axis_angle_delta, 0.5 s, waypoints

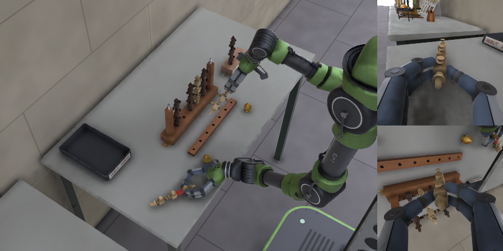R 553 -55 201, 29 48 -82, -20 87 44, 11, tips 0 -14 144, 12 15 146, -12 14 145. L 502 306 31, 45 87 -19, 89 -46 0, 13, tips 0 15 143, 12 -15 146, -12 -15 146. Base. Camera 9 1022 1481, 35 -52 -78, -83 -56 0

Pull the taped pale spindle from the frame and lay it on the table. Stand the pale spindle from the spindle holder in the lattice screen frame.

right position: 4.6 7.7 -0.1; rotation: -0.44 -0.06 0.90 68.2; gripper: 0.0; thumb: 0.0 2.6 -1.4; index: 0.0 -2.4 -1.1; middle: 0.0 -2.0 -0.9
left position: 0.0 0.0 -0.5; rotation: -0.94 0.19 0.28 0.2; gripper: 0.0; thumb: 0.0 -2.7 -1.4; index: 0.0 2.4 -1.1; middle: 0.0 2.5 -1.2
base: 0.0 0.0 0.0
